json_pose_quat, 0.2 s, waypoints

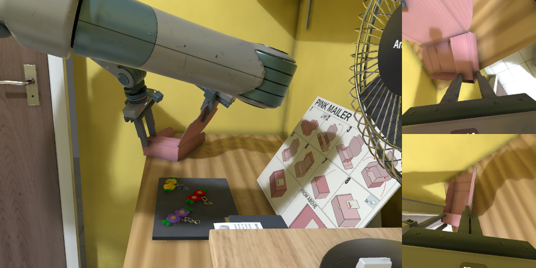R 762 -257 150, 39 45 -80, 4 -88 -48, 2. L 694 -85 63, 42 3 -91, -91 -4 -42, 44. Base. Camera -209 -675 416, 88 38 -30, 41 -91 5
{"right": {"position": [0.762, -0.257, 0.150], "rotation": [0.246, -0.948, 0.031, -0.200], "gripper": 0.002}, "left": {"position": [0.694, -0.085, 0.063], "rotation": [0.161, -0.707, 0.673, -0.144], "gripper": 0.044}, "base": [0.000, 0.000, 0.000]}

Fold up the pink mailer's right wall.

{"right": {"position": [0.763, -0.257, 0.146], "rotation": [0.242, -0.948, 0.027, -0.204], "gripper": 0.000}, "left": {"position": [0.695, -0.088, 0.049], "rotation": [0.085, -0.717, 0.688, -0.079]}}
